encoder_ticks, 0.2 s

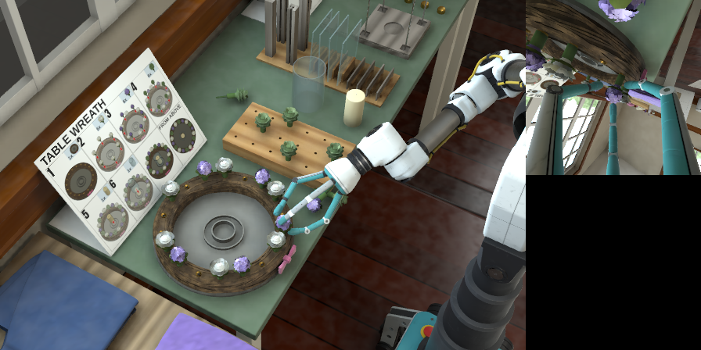R joints 33 43 -81 121 3 -24 -46, 465 118 866, 42 81 -42, -87 49 8, 49, tips 0 -29 198, 26 16 199, -28 16 199. Torso joints 378. Base. Camera -1 936 2229, 33 -52 -78, -85 -53 -1
2423,2538,1130,3426,2084,1779,1520,49,0,-29,198,26,16,199,-28,16,199,378,0,0,2048

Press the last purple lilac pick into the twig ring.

2424,2539,1130,3425,2084,1779,1519,49,0,-31,200,26,16,199,-27,15,199,378,0,0,2048
